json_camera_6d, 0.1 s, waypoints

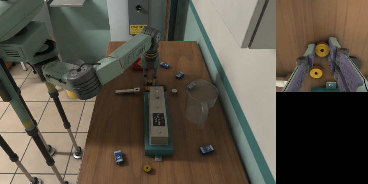R 60 -60 1062, 2 73 68, 100 0 -2, 23. Base. Camera 702, -2 -73 -68
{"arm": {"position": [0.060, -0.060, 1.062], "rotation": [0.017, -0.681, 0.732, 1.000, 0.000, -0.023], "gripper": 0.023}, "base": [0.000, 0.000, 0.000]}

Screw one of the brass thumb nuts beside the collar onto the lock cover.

{"arm": {"position": [0.062, -0.076, 1.022], "rotation": [-0.230, -0.660, 0.715, 0.973, -0.168, 0.158], "gripper": 0.013}, "base": [0.000, 0.001, 0.000]}
